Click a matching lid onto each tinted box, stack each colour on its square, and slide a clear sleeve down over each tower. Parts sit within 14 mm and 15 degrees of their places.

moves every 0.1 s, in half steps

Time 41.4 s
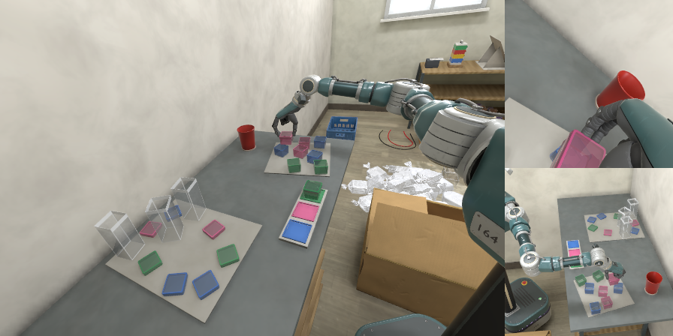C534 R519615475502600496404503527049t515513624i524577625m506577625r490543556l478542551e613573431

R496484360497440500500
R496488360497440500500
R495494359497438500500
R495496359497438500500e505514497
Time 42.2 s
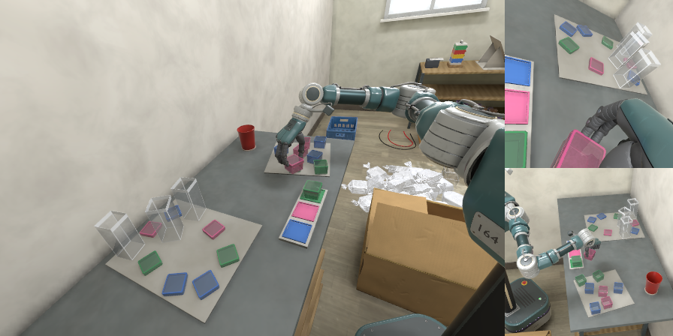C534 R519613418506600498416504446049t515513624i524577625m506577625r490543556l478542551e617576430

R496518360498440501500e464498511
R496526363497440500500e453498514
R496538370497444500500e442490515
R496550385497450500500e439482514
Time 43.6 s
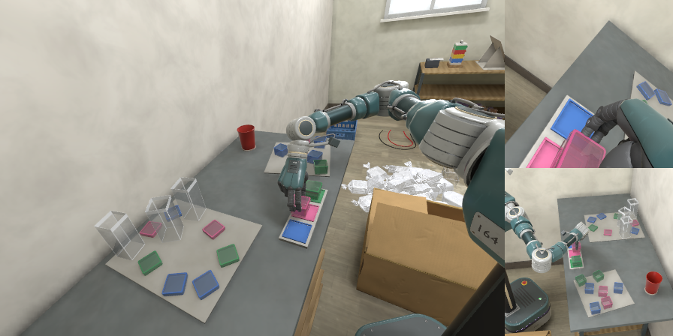C534 R519628384507600500456503410049t515513624i524577625m506577625r490543556l478542551e600572434

R498500501
hold
hold
R520504503498502501500
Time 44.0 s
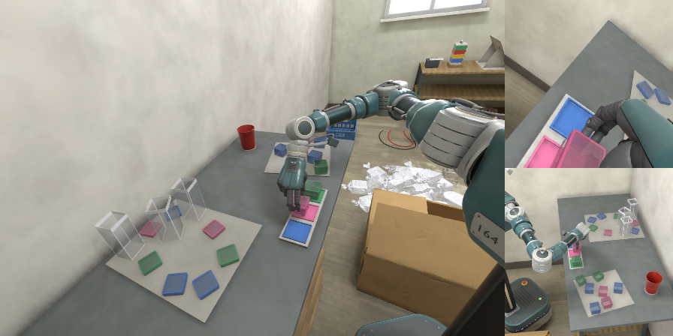C534 R519628384507600500456503410049t515513624i524577625m506577625r490543556l478542551e600572434

R536510509498502504500
R533514508498502504500
R518514504m499477492
R504512499
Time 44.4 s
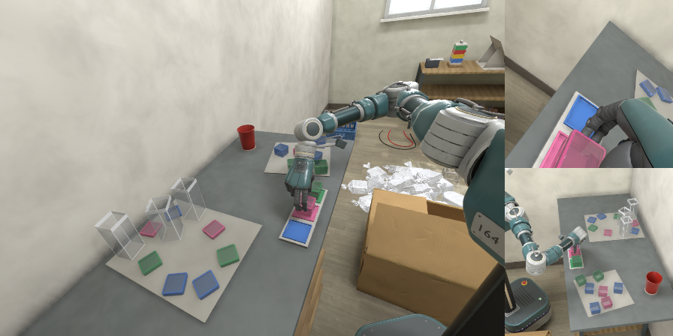C534 R524631386505600498455501411049t515513624i524577625m506577625r490543556l478542551e607574432

R502510499
R500506497
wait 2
Rt503536491i498482497m499482495
Rt501513499i499494500m500494499
Rt500499500i500501500m500501500
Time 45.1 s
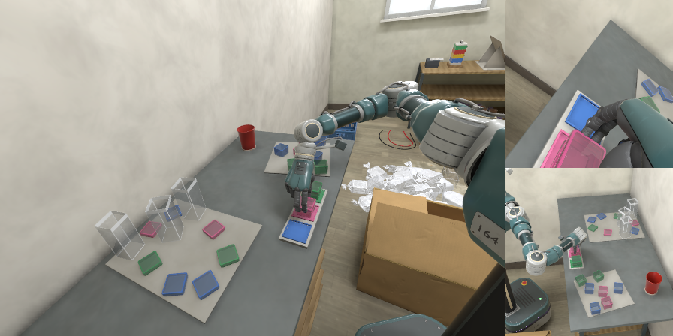C534 R524632386505600498455501411050t515512624i524577625m506577625r490543556l478542551e607573432

Rt500499500i500501500
R502502499t500499500i500502500m500502500
Rt500499500i500502500m500502500
Rt500495500i500506500m500506500r500499501l500499501
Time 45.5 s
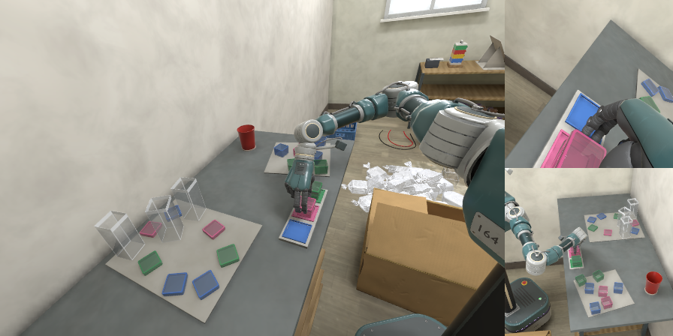C534 R524632386505600498455501411056t515509624i524580625m506580625r490543556l478542551e607573432

Rt500492500i500511500m500511500r500499502l500499504
Rt500495500i500508500m500508500r500498506l500499503
Ri500503500m500504500r500499504l501499505
R500496497t500501500r500499507l501499504
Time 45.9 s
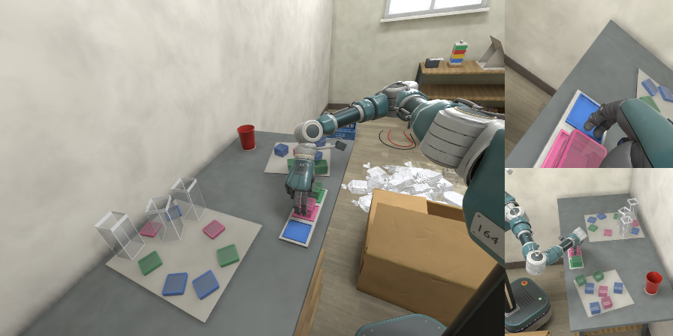C534 R524632386505600498455501411070t515504624i524589626m506589625r490541561l478540556e607573432

R498478497r500499505l501499504
R493460493500496500500t500501500
R471458477500488500500t500501500
R448470458500478500500r500500501l500500501
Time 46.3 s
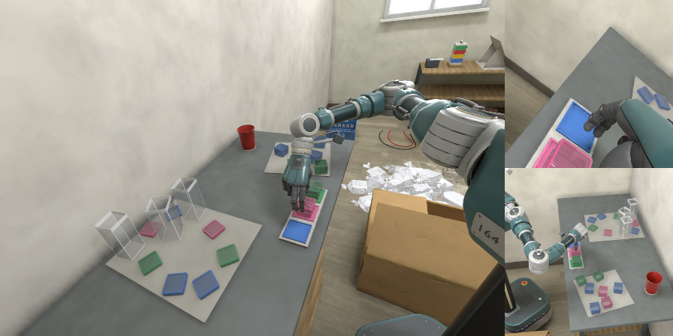C534 R520625383505600499460501409069t515505624i524588626m506589625r490540565l479539559e604573433

R420484439500468500500
R403494426500462500500
R394500421500458500500
R396506419500458500500
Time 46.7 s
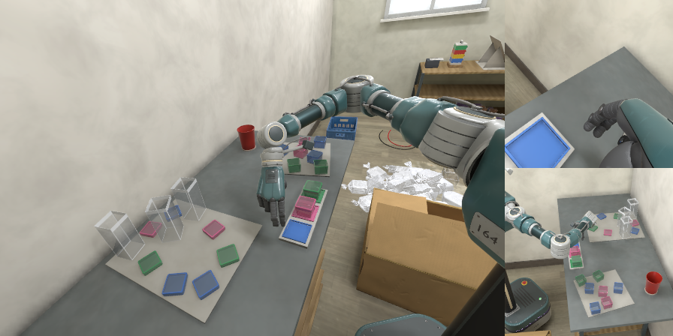C534 R501625369506600500486501401068t515505624i524588626m506589625r490540566l479539560e573564433

R399510420501458502500e336456442
R399512420500458503500
R397512421500458503500
R399516420498458501500
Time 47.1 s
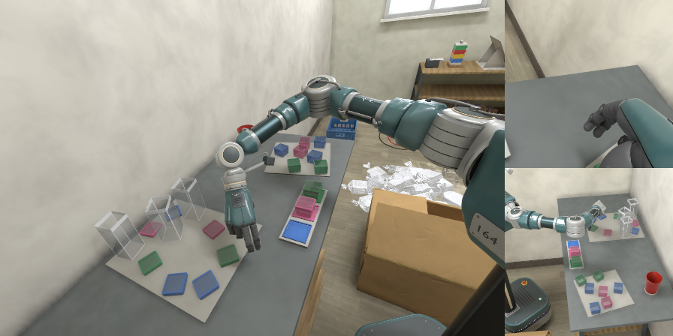C534 R480628353506600502516501401068t515505624i524588626m506589625r490540566l479539560e541558418

R399518420500458500500
R400518422501458502500e383522367
R406518427500462503500e400526360
R416518434500466503500
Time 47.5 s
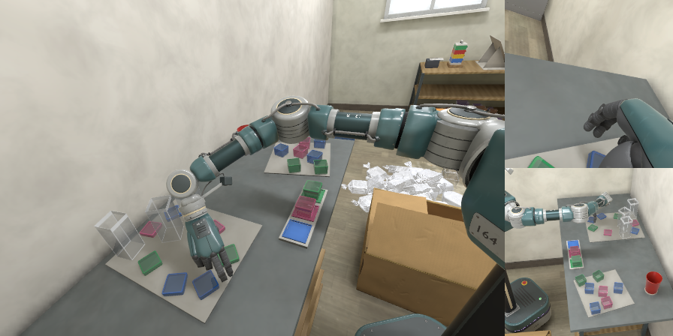C534 R459632337506600502543500410068t515505624i524588626m506589625r490540566l479539560e517562392

R433518447501472502500
R449514460501480502500
R472508478501488502500
R491504491
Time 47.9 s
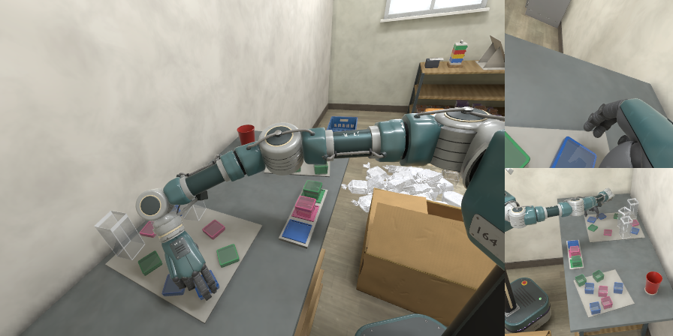C534 R450635330505600503555500416068t515505624i524588626m506589625r490540566l479539560e508569368

hold
R503498500
hold
hold
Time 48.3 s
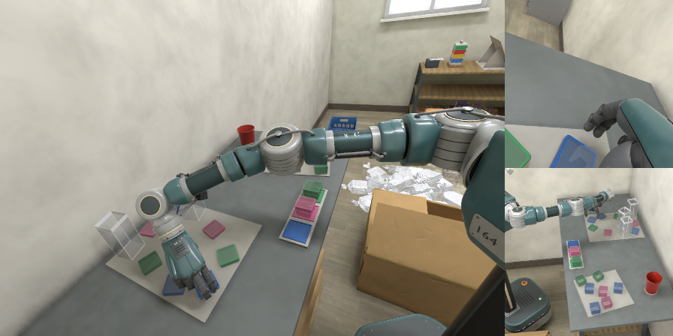C534 R450635330505600503555500416068t515505624i524588626m506589625r490540566l479539560e507569367

R503508498
R502524499
R503530500
R504522499500502503500
